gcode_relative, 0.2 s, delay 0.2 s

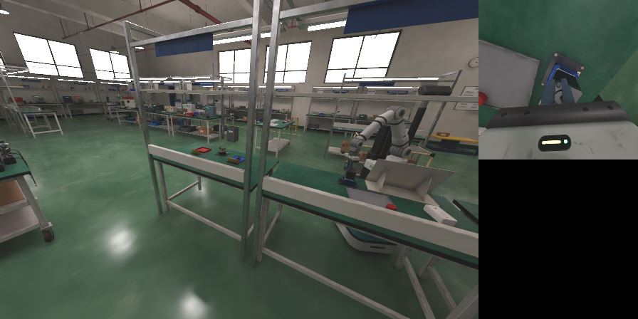R 232 -494 949, 1 0 -100, -99 -12 -1, 13. Base. Camera 1557 -1317 1492, -93 -8 -37, -10 99 3

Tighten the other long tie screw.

G91 G1 X-0.1 Y-0.3 Z-0.2 A0.0 B0.0 C1.5 S0.0
